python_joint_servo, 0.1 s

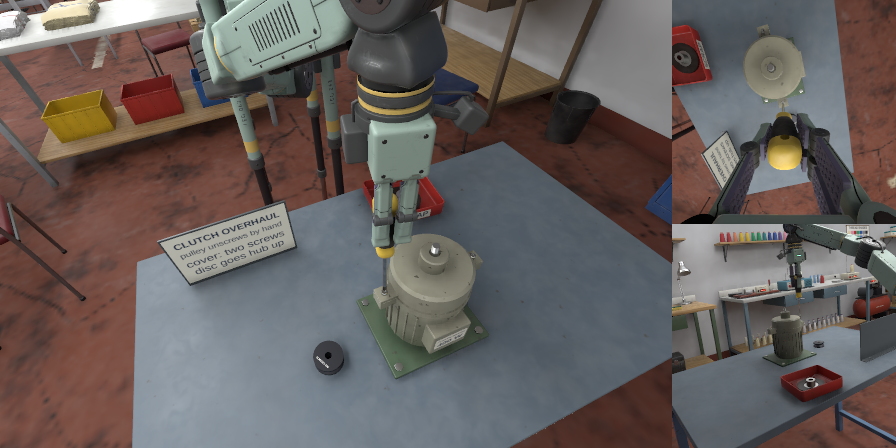R joints 29 115 -79 53 -75 113 -49, 829 0 335, 0 0 -100, 98 -21 0, 31. Torso joints 616. Base. Camera 1074 -124 628, -66 16 -74, 32 95 -8
arm.servo_j([0.514, 2.005, -1.383, 0.922, -1.314, 1.968, -0.859])
arm.gripper.move(0.031)
torso.move(0.616)
base.move(0.000, 0.000, 0.000)

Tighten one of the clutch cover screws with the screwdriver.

arm.servo_j([0.509, 1.991, -1.356, 0.925, -1.341, 1.981, -1.355])
arm.gripper.move(0.022)
